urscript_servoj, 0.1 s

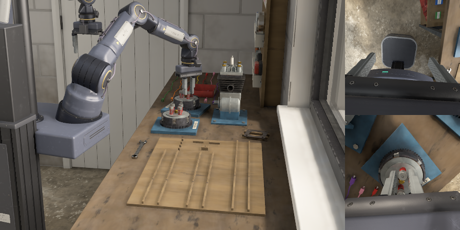R joints -6 61 -52 59 28 66 98, 594 -389 96, 0 0 -100, -75 66 0, 25. L joints -47 28 -6 93 -13 74 46, 377 -20 291, 0 0 -100, 0 -100 0, 110. Torso joints 531. Base. Camera -1390 -1011 668, 90 31 -31, 33 -94 0
servoj([-0.0967, 1.0631, -0.9151, 1.0322, 0.4857, 1.1536, 1.7110]) # right
rq_move(198) # right
servoj([-0.8117, 0.4819, -0.0988, 1.6169, -0.2252, 1.2865, 0.8083]) # left
rq_move(0) # left
set_torso([0.531])
set_base([0.000, 0.000, 0.0000])

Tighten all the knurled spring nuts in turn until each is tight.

servoj([-0.0962, 1.0631, -0.9149, 1.0320, 0.4856, 1.1545, 1.7106]) # right
rq_move(255) # right
set_base([0.000, 0.000, 0.0004])
